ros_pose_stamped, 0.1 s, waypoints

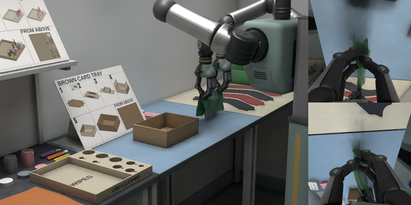R 455 -126 131, 1 0 -100, -98 -22 -1, 0, tips 0 -7 144, 23 -1 144, 0 10 147, -23 -1 144. L 413 39 130, 0 1 -100, 98 21 0, 0, tips 0 6 144, 23 2 144, 0 -12 148, -23 0 144. Base. Camera -1010 1658 646, 71 -65 -25, -68 -74 -1
right_pose: {position: {x: 0.4549, y: -0.1257, z: 0.1313}, orientation: {x: -0.780, y: 0.626, z: -0.002, w: 0.002}}
right_gripper: {position: 0.0000}
right_thumb: {thumb_x: 0.0000, thumb_y: -0.0071, thumb_z: 0.1441}
right_index: {index_x: 0.0230, index_y: -0.0013, index_z: 0.1437}
right_middle: {middle_x: 0.0000, middle_y: 0.0098, middle_z: 0.1473}
right_ring: {ring_x: -0.0230, ring_y: -0.0012, ring_z: 0.1442}
left_pose: {position: {x: 0.4125, y: 0.0394, z: 0.1299}, orientation: {x: -0.628, y: -0.778, z: -0.002, w: 0.004}}
left_gripper: {position: 0.0001}
left_thumb: {thumb_x: 0.0000, thumb_y: 0.0058, thumb_z: 0.1440}
left_index: {index_x: 0.0230, index_y: 0.0021, index_z: 0.1436}
left_middle: {middle_x: 0.0000, middle_y: -0.0119, middle_z: 0.1476}
left_ring: {ring_x: -0.0230, ring_y: 0.0000, ring_z: 0.1445}
base: {forward: 0.0000, left: 0.0000, turn_left: 0.000}

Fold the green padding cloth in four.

right_pose: {position: {x: 0.4460, y: -0.1279, z: 0.1316}, orientation: {x: -0.779, y: 0.627, z: 0.001, w: -0.001}}
right_thumb: {thumb_x: 0.0000, thumb_y: 0.0041, thumb_z: 0.1383}
right_index: {index_x: 0.0230, index_y: -0.0018, index_z: 0.1443}
right_middle: {middle_x: 0.0000, middle_y: -0.0008, middle_z: 0.1443}
right_ring: {ring_x: -0.0230, ring_y: -0.0024, ring_z: 0.1435}
left_pose: {position: {x: 0.4036, y: 0.0372, z: 0.1302}, orientation: {x: -0.628, y: -0.778, z: 0.001, w: 0.009}}
left_gripper: {position: 0.0000}
left_thumb: {thumb_x: 0.0000, thumb_y: -0.0047, thumb_z: 0.1385}
left_index: {index_x: 0.0230, index_y: 0.0026, index_z: 0.1434}
left_middle: {middle_x: 0.0000, middle_y: -0.0014, middle_z: 0.1433}
left_ring: {ring_x: -0.0230, ring_y: 0.0020, ring_z: 0.1435}
base: {forward: 0.0005, left: -0.0009, turn_left: -0.001}
